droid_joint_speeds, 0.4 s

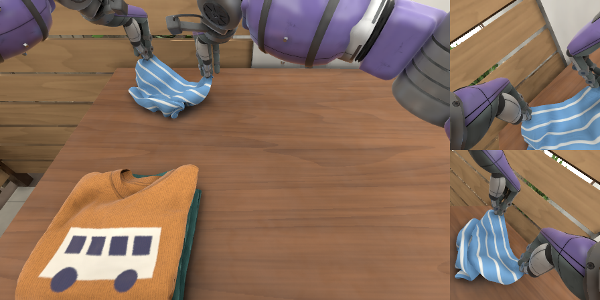R joints 128 14 -85 75 -124 65 -129, 690 45 90, 12 3 -99, 95 27 12, 0, tips 14 41 124, 22 48 125, 4 49 125, -13 47 122. L joints 128 41 -83 73 72 -53 22, 739 196 110, 17 -5 -98, -95 25 -18, 0, tips 16 -43 125, 21 -52 126, 4 -49 127, -13 -47 122. Torso joints 250. Base. Head 0 49. Camera 209 0 349, 66 0 -75, 0 -100 0

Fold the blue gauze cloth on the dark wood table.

[0.04, 0.10, 0.01, 0.16, -0.02, 0.07, 0.09, 0.99, 0.000, 0.000, 0.000, 0.000, 0.000, 0.000, 0.000, 0.000, 0.000, 0.000, 0.000, 0.000, 0.02, 0.05, -0.01, 0.11, -0.08, -0.06, 0.16, 1.00, 0.000, 0.000, 0.000, 0.000, 0.000, 0.000, 0.000, 0.000, 0.000, 0.000, 0.000, 0.000, 0.000, 0.000, 0.000, 0.000, 0.00, 0.00]
